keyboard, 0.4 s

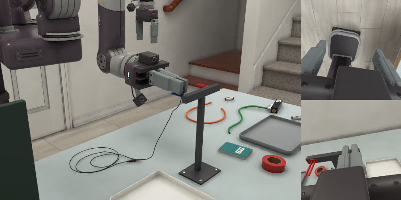R 61 195 637, 71 10 -70, -70 0 -71, 5. L -16 204 1348, 0 100 0, 58 0 -82, 94. Camera 413, 0 34 94, 100 0 0

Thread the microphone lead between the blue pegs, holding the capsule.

R> z19
